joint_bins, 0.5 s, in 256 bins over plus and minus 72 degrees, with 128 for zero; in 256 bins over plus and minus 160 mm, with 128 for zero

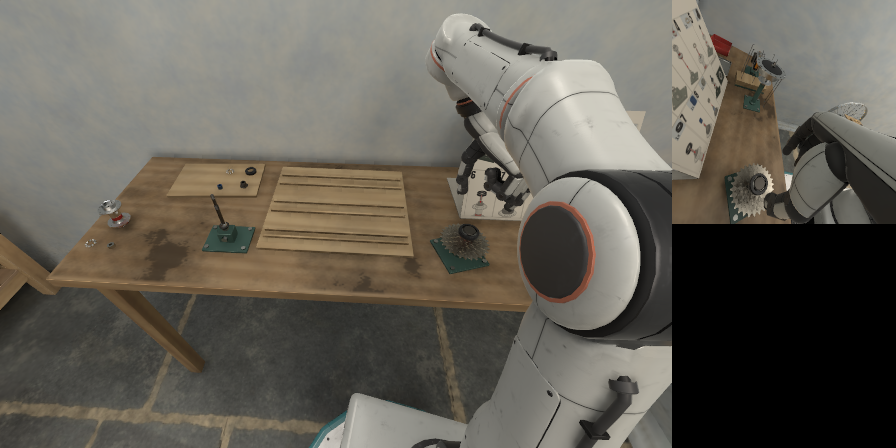R joints -13 13 83 -79 130 72, 554 -16 200, 0 0 -100, -32 -95 0, 49, tips 21 18 176, 21 115 178, 9 61 105, -14 57 94, -31 55 85. Torso joints 357. Base. Camera 19 177 604, 67 17 -73, 25 -97 0

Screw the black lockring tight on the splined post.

done
